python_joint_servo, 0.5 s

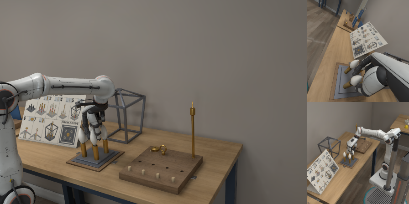R joints 0 -2 107 14 84 -112, 503 130 112, -1 -1 -100, 24 97 -1, 7, tips 6 46 176, 37 85 178, 10 63 98, -14 58 89, -31 58 79. Torso joints 377. Base. Camera -231 -965 680, 69 65 -31, 67 -74 -6
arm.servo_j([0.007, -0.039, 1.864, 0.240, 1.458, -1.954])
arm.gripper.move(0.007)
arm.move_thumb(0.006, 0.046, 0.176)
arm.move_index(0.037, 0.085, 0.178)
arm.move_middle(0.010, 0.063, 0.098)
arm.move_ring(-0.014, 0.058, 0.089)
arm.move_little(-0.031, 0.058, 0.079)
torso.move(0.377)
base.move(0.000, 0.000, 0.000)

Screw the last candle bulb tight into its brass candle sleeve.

arm.servo_j([0.007, -0.039, 1.865, 0.240, 1.457, -1.954])
arm.gripper.move(0.000)
arm.move_thumb(0.025, 0.055, 0.172)
arm.move_index(0.024, 0.076, 0.174)
